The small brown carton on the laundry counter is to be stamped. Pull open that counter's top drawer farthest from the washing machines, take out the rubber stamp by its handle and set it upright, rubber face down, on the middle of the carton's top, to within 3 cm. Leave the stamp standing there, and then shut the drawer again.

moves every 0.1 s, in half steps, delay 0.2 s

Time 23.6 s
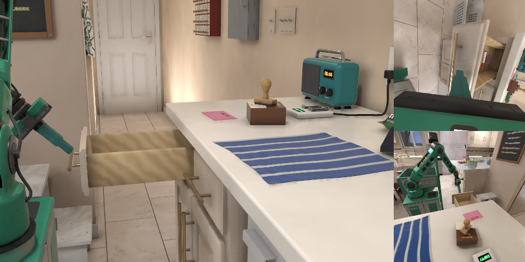C514 R404597569569571515569429515000e378475510

hold
hold
R500500500
hold
hold
hold
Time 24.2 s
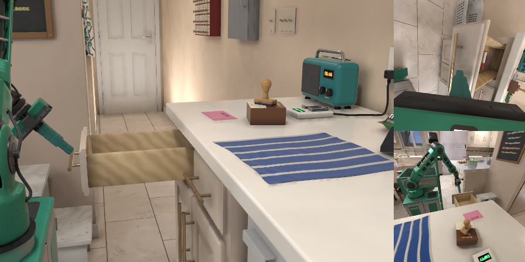C514 R404597569569571515569429515000e379474510

R515500504
R532500506
R547500508500498500500
R557500512
R577500515
R590500520
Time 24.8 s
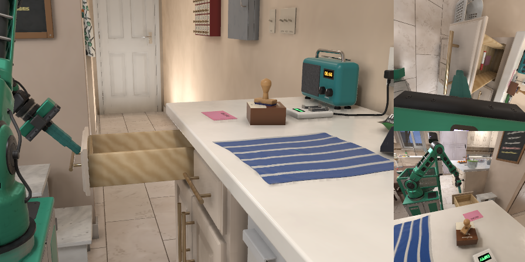C514 R413597570568571516569430516000e384473509

R600500521
R607498522
R609498521
R605498521
R607498522
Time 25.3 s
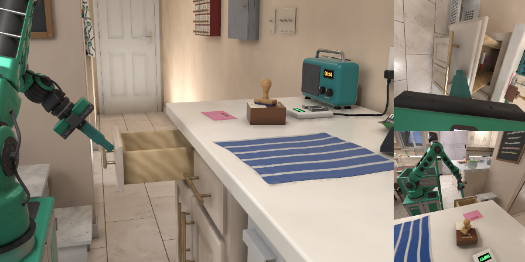C514 R439597576568571516570430516000e398472509

R607498522
R606498523
R600496521
R592496519
R578496517
